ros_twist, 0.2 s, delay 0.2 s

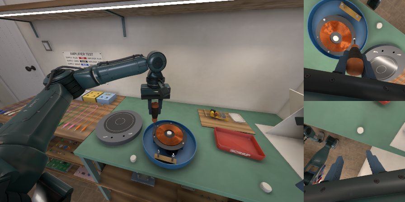R 367 -310 175, 0 -1 -100, 64 -77 0, 56. L 456 148 218, 0 0 -100, -42 91 0, 29. Base. Camera 114 32 486, 80 30 -51, 35 -94 0

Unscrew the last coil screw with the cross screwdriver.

right_twist: {linear: {x: 0.000, y: 0.000, z: 0.000}, angular: {x: 0.00, y: 0.00, z: 0.00}}
right_gripper: {position: 0.056}
left_twist: {linear: {x: -0.004, y: -0.005, z: -0.023}, angular: {x: 0.01, y: 0.02, z: -1.10}}
left_gripper: {position: 0.000}
cmd_vel: {linear: {x: 0.000, y: 0.000}, angular: {z: 0.00}}
